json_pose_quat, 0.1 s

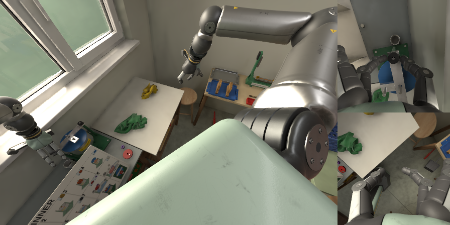R 500 -405 392, 25 0 -97, -1 -100 0, 37, tips 0 -28 145, 23 102 129, 0 26 146, -23 102 129. L 591 402 216, -12 24 -96, 94 34 -3, 27, tips 0 23 145, 23 -102 130, 0 -22 147, -23 -99 133. Base. Camera 115 -39 838, 46 -30 -84, -54 -84 0
{"right": {"position": [0.500, -0.405, 0.392], "rotation": [0.001, 0.992, -0.006, 0.128], "gripper": 0.037, "thumb": [0.000, -0.028, 0.145], "index": [0.023, 0.102, 0.129], "middle": [0.000, 0.026, 0.146], "ring": [-0.023, 0.102, 0.129]}, "left": {"position": [0.591, 0.402, 0.216], "rotation": [0.121, -0.571, -0.810, -0.064], "gripper": 0.027, "thumb": [0.000, 0.023, 0.145], "index": [0.023, -0.102, 0.130], "middle": [0.000, -0.022, 0.147], "ring": [-0.023, -0.099, 0.133]}, "base": [0.000, 0.000, 0.000]}

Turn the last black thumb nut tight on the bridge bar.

{"right": {"middle": [0.000, 0.027, 0.146], "ring": [-0.023, 0.102, 0.130]}, "left": {"position": [0.590, 0.402, 0.216], "rotation": [0.119, -0.609, -0.781, -0.070], "gripper": 0.024, "thumb": [0.000, 0.022, 0.145], "index": [0.023, -0.103, 0.129], "middle": [0.000, -0.021, 0.147], "ring": [-0.023, -0.102, 0.129]}}
